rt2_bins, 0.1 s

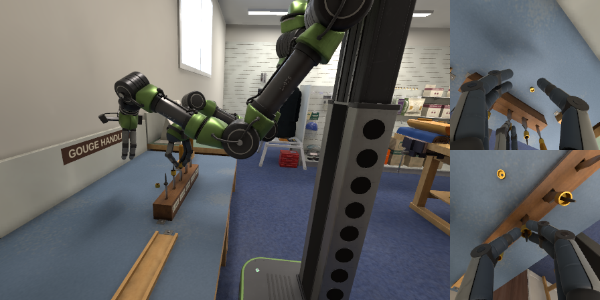R 510 52 908, -2 -3 -100, -64 -77 3, 8, tips 0 -14 145, 12 10 146, -12 12 146. L 672 133 962, 14 -1 -99, 58 -81 9, 40, tips 0 29 146, 12 -27 147, -12 -28 147. Base. Camera 272 802 1185, 8 -96 -28, -99 -10 4

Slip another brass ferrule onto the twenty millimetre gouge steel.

0 128 128 128 128 128 128 236 128 128 128 128 130 128 128 130 128 128 128 128 128 128 128 175 128 128 128 128 128 128 128 128 128 128 128 128
